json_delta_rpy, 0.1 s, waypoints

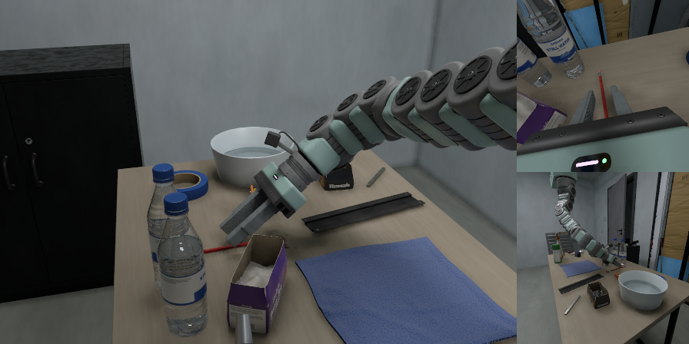R 624 208 799, -5 78 -62, 100 7 0, 34. Base. Camera -131 337 1284, 88 -21 -43, -24 -97 -1

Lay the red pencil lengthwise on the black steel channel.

{"arm": {"position": {"x": -2.2, "y": 4.7, "z": -12.8}, "rotation": {"roll": 0.0, "pitch": 0.0, "yaw": -0.1}}}
